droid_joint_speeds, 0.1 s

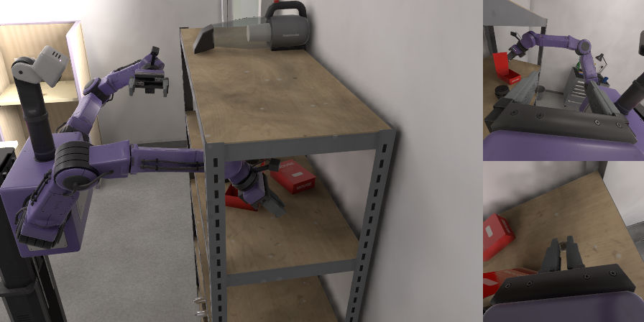R joints 153 22 12 78 135 45 9, 688 -322 1214, 66 -1 -75, -13 -99 -10, 16. L joints 144 73 73 114 22 -64 146, 364 115 1398, -5 -100 -7, -100 4 9, 94. Torso joints 760. Camera 429 -1204 1884, 15 85 -50, 98 -17 0

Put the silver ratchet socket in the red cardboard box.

[0.50, -0.05, 0.02, 0.68, 0.05, -0.11, 0.46, 1.00, 0.00, 0.00, 0.00, 0.00, 0.00, 0.00, 0.00, 0.00, 0.000]
